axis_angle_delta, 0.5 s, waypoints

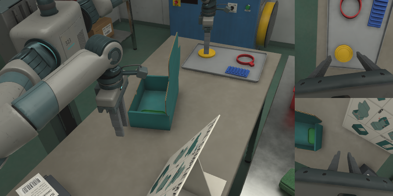R 419 -359 1022, 0 0 -100, 2 -100 0, 30. L 635 362 902, 0 0 -100, -1 -100 0, 105. Base. Camera 671 -864 1580, -23 74 -64, 97 22 -10

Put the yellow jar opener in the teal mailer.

right position: 0.0 0.0 0.0
left position: 0.0 0.0 -3.3; rotation: -0.44 -0.86 -0.26 0.1
base: 0.0 0.0 0.0
